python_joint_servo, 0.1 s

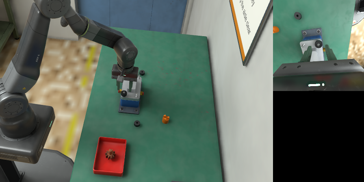R joints -38 37 92 0 51 127, 472 237 127, 0 0 -100, -100 -2 0, 42. Torso joints 513. Base. Camera 591 -696 1175, -4 66 -75, 99 14 6
arm.servo_j([-0.660, 0.650, 1.599, -0.003, 0.892, 2.217])
arm.gripper.move(0.042)
torso.move(0.513)
base.move(0.000, 0.000, 0.000)

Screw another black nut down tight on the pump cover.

arm.servo_j([-0.692, 0.648, 1.524, -0.003, 0.969, 2.049])
